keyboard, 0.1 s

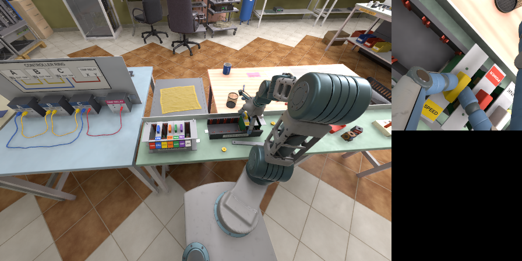R 292 590 547, -2 93 36, 100 0 7, 5, tips 0 -11 156, 105 0 153, 0 13 157, -106 0 153. Base. Camera 738, 0 81 59, 100 0 0

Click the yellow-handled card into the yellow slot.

> r11 x5 thumb 0 -1 1 index -4 0 1
